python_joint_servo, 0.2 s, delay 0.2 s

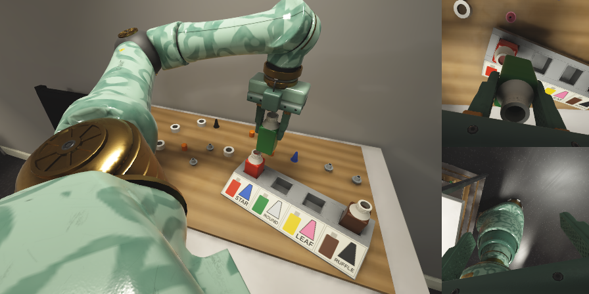R joints 143 70 -112 123 -109 123 -158, 366 -319 267, 0 1 -100, -22 -98 0, 110. L joints 108 78 -87 120 143 -126 122, 388 369 200, -1 1 -100, 56 -83 -1, 41. Torso joints 313. Base. Head 63 42. Camera 113 75 496, 33 66 -67, 89 -45 0
right.servo_j([2.493, 1.225, -1.953, 2.149, -1.904, 2.149, -2.756])
right.gripper.move(0.110)
left.servo_j([1.892, 1.356, -1.511, 2.097, 2.500, -2.201, 2.123])
left.gripper.move(0.041)
torso.move(0.313)
base.move(0.000, 0.000, 0.000)
head.move(1.104, 0.732)

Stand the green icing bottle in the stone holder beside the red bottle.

right.servo_j([2.491, 1.226, -1.954, 2.150, -1.903, 2.145, -2.754])
left.servo_j([1.689, 1.192, -1.494, 2.090, 2.249, -1.997, 2.045])
left.gripper.move(0.038)
torso.move(0.314)
